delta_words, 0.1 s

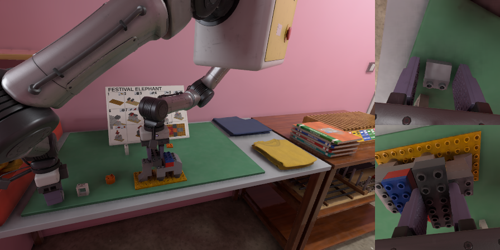R -103 366 595, 0 100 0, -95 0 -31, 31. L -404 451 471, 0 100 0, -51 0 86, 45. Base. Camera 486, 2 38 92, 100 -4 0

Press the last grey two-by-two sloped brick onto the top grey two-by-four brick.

R down 7 close 31 L down 3 tipaway 0 close 40 B500500500
